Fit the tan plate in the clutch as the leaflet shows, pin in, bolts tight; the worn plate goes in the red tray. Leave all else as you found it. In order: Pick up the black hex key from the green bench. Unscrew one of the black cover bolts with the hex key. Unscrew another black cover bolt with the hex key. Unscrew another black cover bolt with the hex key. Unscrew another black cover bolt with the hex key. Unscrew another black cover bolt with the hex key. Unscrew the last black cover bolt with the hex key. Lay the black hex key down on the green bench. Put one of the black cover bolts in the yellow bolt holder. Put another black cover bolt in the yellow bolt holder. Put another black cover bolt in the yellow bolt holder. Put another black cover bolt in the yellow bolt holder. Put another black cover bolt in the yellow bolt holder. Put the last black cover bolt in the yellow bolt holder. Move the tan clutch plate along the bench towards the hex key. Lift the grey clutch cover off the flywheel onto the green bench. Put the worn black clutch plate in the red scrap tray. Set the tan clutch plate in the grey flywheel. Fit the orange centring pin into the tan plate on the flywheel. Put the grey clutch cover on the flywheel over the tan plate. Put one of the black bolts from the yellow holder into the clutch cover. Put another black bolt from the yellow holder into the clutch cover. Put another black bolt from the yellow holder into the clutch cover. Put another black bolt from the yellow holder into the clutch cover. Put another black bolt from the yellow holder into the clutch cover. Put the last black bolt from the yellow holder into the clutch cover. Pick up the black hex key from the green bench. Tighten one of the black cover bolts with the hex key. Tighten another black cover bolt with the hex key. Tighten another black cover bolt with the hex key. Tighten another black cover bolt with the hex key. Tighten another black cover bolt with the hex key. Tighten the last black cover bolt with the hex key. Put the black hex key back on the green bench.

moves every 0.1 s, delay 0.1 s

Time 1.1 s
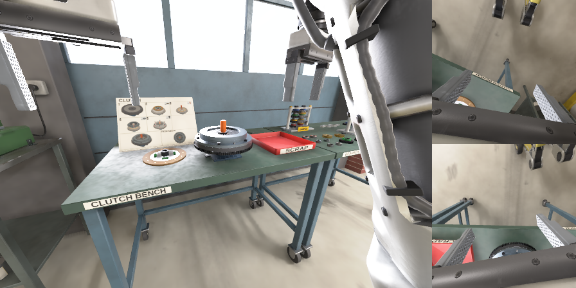C520 R552506339500600500417500445110e521474278 L453506304500600500416500445110e442481239 E466519

hold
R500499500 L500499500
R500495500e500495500 L500495500e500495500
R500490500e500489500 L500490500e500489500
R500485500e500485500 L500486500e500484500
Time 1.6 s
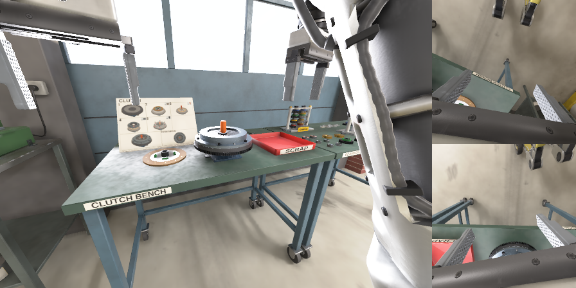C520 R552506339500600500417500445110e521474278 L453506304500600500416500445110e442481239 E466519

R500482500e500482500 L500482500e500482500
R500478500e501480501 L500477500e501481501
R500474500e502479501 L500474500e503482503
R500476500e501480501 L500477500e502481502
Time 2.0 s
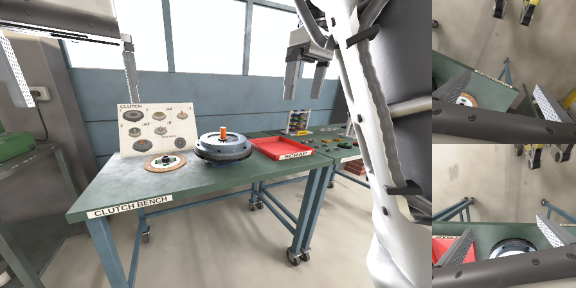C520 R552504339500600500417500445110e522474278 L453505304500600500416500445110e443482240 E466519

R501480500e500480500 L500480500e500480500
R500481500e499480500 L500481500e499480500
R500480500e500480500 L500480500e500480500
R500481500e500480500 L500481500e499480500
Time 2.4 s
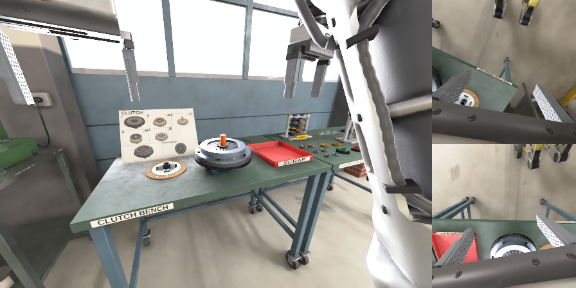C520 R552504339500600500417500445110e522474278 L453505304500600500416500445110e443482240 E466519

R500480500e500480500 L500480500e500480500
R500481500e499480500 L500480500e500480500
R500480500e500480500 L500480500e500480500
R500480500e500480500 L500480500e500480500
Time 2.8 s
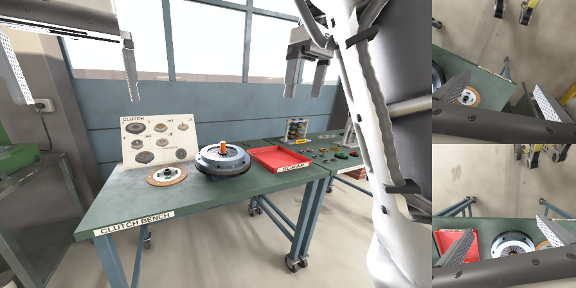C520 R552504339500600500417500445110e522474278 L453505304500600500416500445110e443482240 E466519

R500479500e500480500 L500480500e500480500
R500481500e500480500 L500481500e500480500
R500482500e500480499 L500482500e499480499
R500481500e500480500 L500481500e500480500
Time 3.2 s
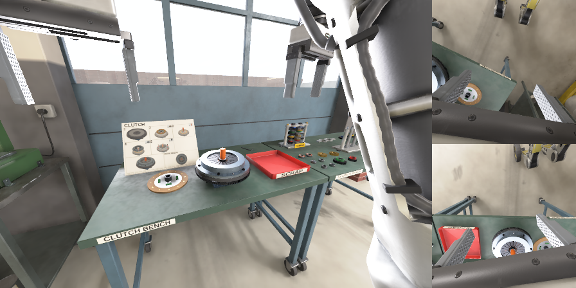C520 R552504339500600500417500445110e522474278 L453505304500600500416500445110e443482240 E466519

R500480500e500480500 L500480500e500480500
R500480500e499480500 L500480500e500480500
R500480500e500480500 L500480500e500480500
R500480500e500480500 L500480500e500480501
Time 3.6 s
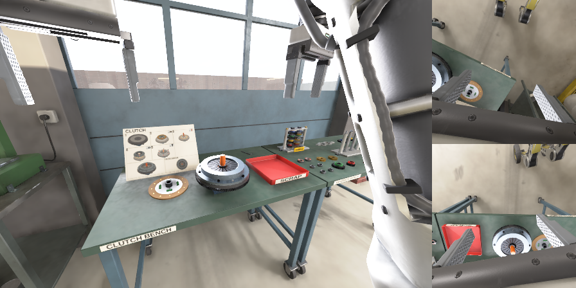C520 R552504339500600500417500445110e522474278 L453505304500600500416500445110e443482240 E466519

R500481500e500480500 L500480500e500480500
R500481500e500480500 L500480500e500480500
R499480500e500480500 L500481500e500480500
R500482500e499480499 L500483500e499479499
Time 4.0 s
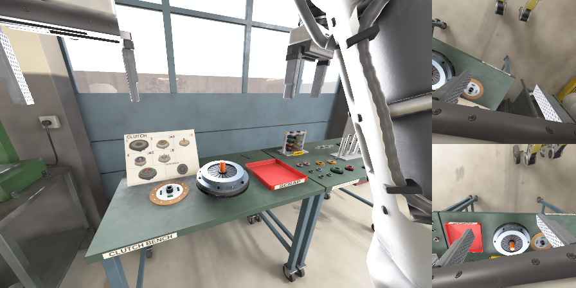C520 R552504339500600500417500445110e522474278 L453505304500600500416500445110e443482240 E466519

R500487500e498481499 L500487500e497479497
R500492500e498487499 L500492500e498486497
hold
hold
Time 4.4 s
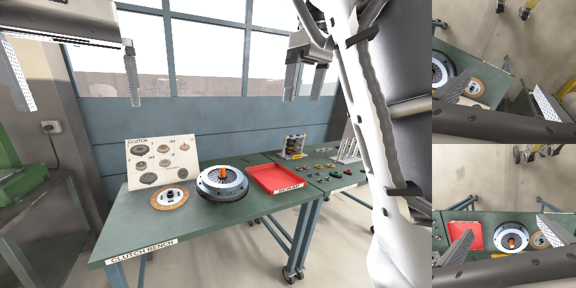C520 R552506339500600500417500445110e521474278 L453507304500600500416500445110e442481239 E466519

hold
L500499500
hold
E500502
E499517
E498540
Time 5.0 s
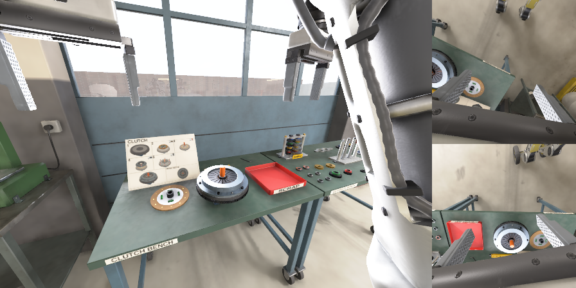C520 R552506339500600500417500445110e521474278 L453506304500600500416500445110e442481239 E466520

E497559
E497558
hold
hold
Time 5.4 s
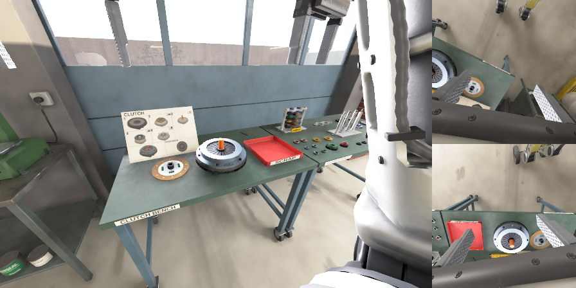C533 R551500340500600500417500444110e521468279 L452501304500600500417500444110e442476239 E466532

hold
hold
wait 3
B500500499
B501500494
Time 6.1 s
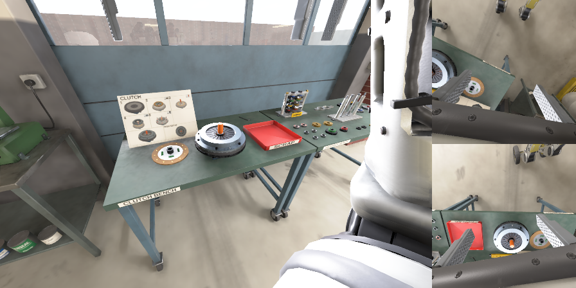C535 R551499341500600500417500444110e520468279 L452500304500600500417500444110e442475239 E465535

B502500485
B503500474
R501500500 B504500464
B506500456
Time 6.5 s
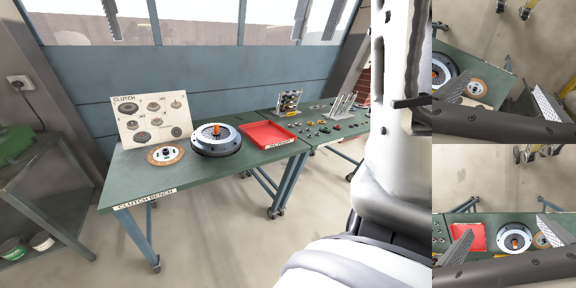C535 R551499341500600500417500444110e521468279 L452500304500600500417500444110e442475240 E465535

R501500500 L501500501 B507500449
B507499441
B508499435
R502500500 B509499430
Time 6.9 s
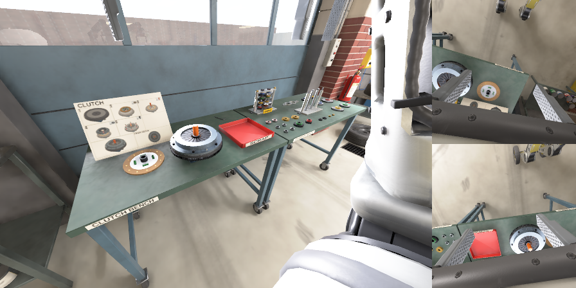C535 R551499341500600500417500444110e522467279 L452500304500600500417500444110e442475241 E465535

B509500426
L500500500 B509500422
B509499421
B510499421
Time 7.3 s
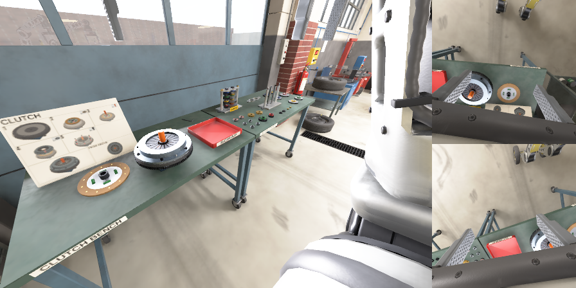C535 R551499341500600500417500444110e522467279 L452500304500600500417500444110e443475242 E465535

B510499421
B510499423
R500500499 B509499427
B508500431
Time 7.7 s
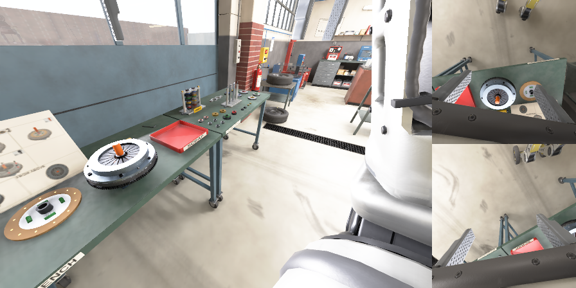C535 R551499341500600500417500444110e522467279 L452500304500600500417500444110e443475241 E465535

B507500436
B507500443
B506500450
R499500501 L499500500 B505500458
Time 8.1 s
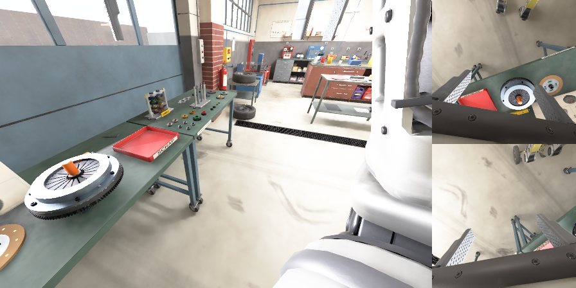C535 R551499340500600500417500444110e521467279 L452500304500600500417500444110e442475241 E465535

B504499467
B503500477
R499500500 B502500487
L499500499 B502500495
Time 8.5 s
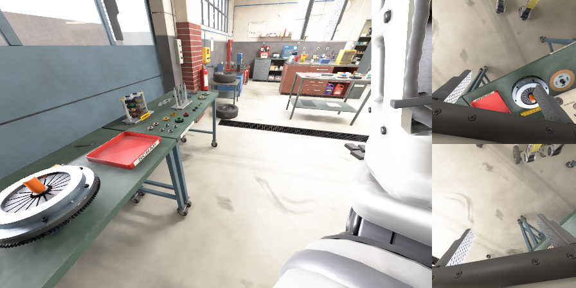C535 R551499341500600500417500444110e520468279 L452500304500600500417500444110e442475239 E465535

B507500500
B517500501
B529500500
B540500499
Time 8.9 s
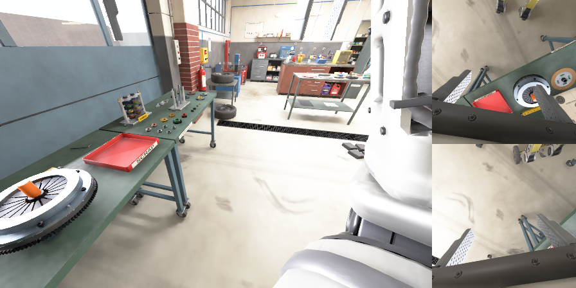C535 R551499341500600500417500444110e519468281 L452500304500600501417500444110e440475241 E465535

B549500499
B555500499
R499500501 L499500501 B560500500
B564500500
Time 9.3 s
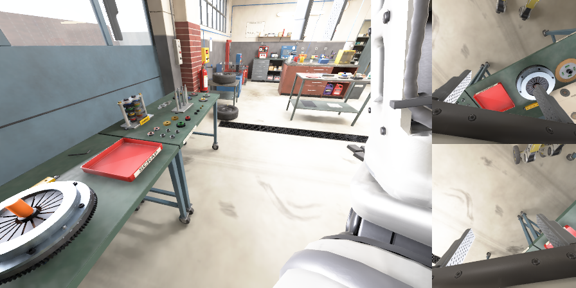C535 R551499341500600500417500444110e518468282 L452500304500600500417500444110e440475242 E465535

B566500499
B565500499
B563500500
B559500500
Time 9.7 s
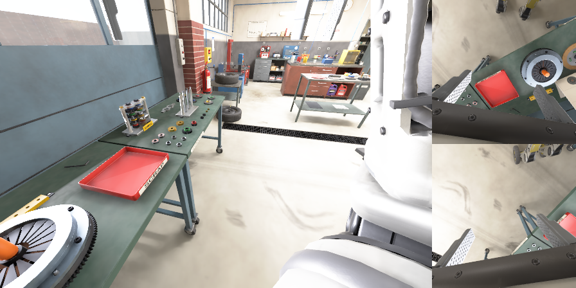C535 R551499341500600500417500444110e518468282 L452500304500600500417500444110e440475242 E465535

B553500499
B546500499
B537500500
B527500500
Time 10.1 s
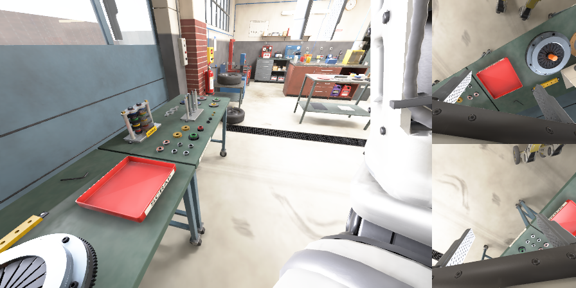C535 R551499341500600499417500444110e520468280 L452500304500600500417500444110e441475240 E465535

B516500500
B506500501
B501500506
B501500516
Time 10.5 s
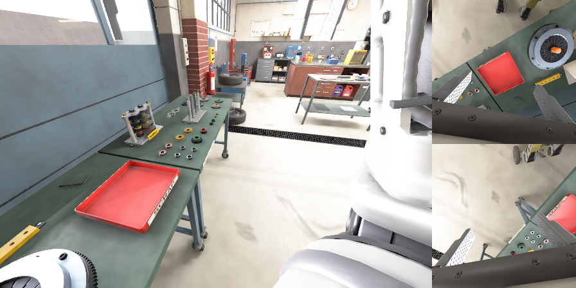C535 R551499341501600499417500444110e521468279 L452500304500600500417500444110e442475239 E465535

B503500528
B505500539
R498500501 L498500500 B507500548
B508500556
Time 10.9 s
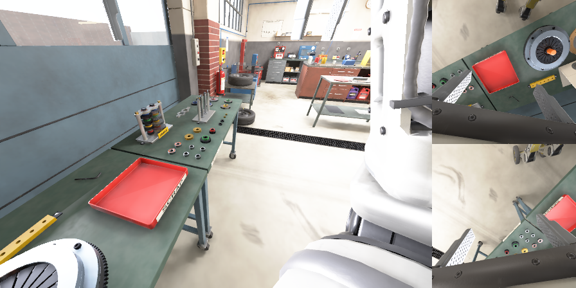C535 R551499341500600500417500444110e519468280 L452500304500600500417500444110e441475238 E465535

B509500564
R499500500 B509501570
L499500499 B509501574
B509501576
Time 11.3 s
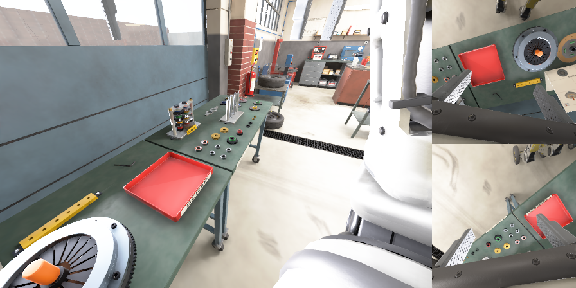C535 R550499341500600499417500444110e518468280 L452500304500600500417500444110e441475237 E465535

B510501577
R500500500 B510501577
B509500575
B508500571
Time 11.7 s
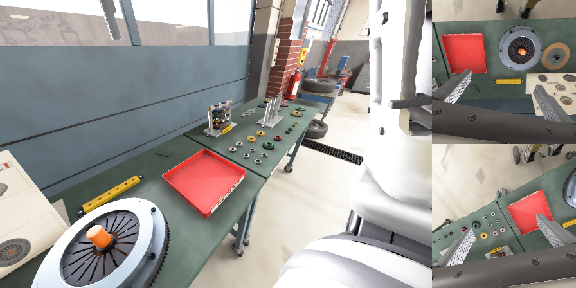C535 R550499341500600499417500444110e520468279 L452500304500600500417500444110e441475238 E465535

B508501566
B508501559
B507500551
L501500501 B505500542
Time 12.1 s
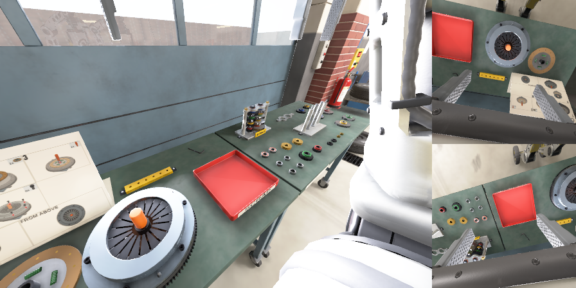C535 R550499341501600499417500444110e519468280 L452500304500600500417500444110e441475238 E465535

B503500532
R502500499 B502500521
B501500510
hold
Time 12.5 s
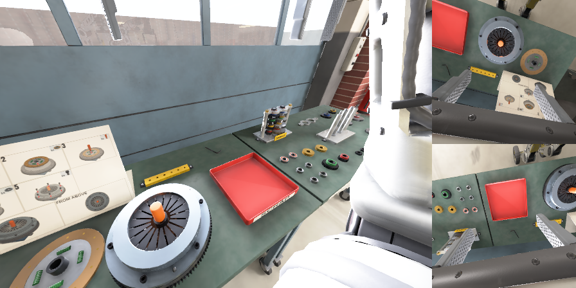C535 R550499341501600500417500444110e520468279 L452500304500600500417500444110e442475239 E465535

hold
L501500500
R500500500
hold
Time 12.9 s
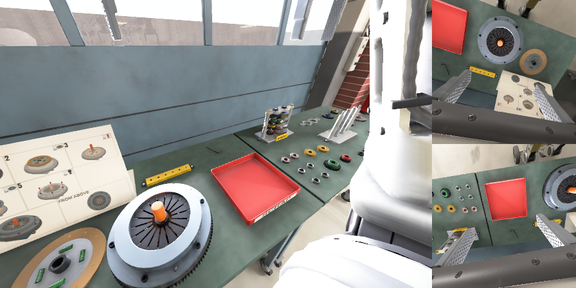C535 R550499341500600500417500444110e520468279 L452500304500600500417500444110e442475239 E465535

hold
E500501
E512504
E539512
E572521
E598529
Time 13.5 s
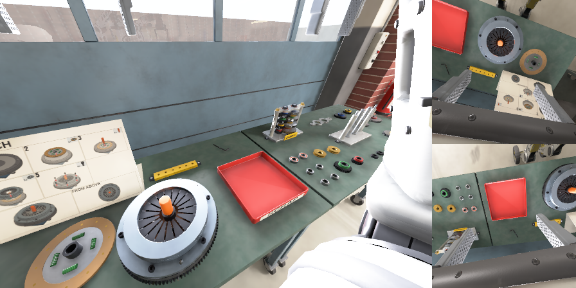C537 R565498333500600500410500455110e527467276 L463499310500600500410500456110e444474247 E473537

E607532
E596529
E567520
hold
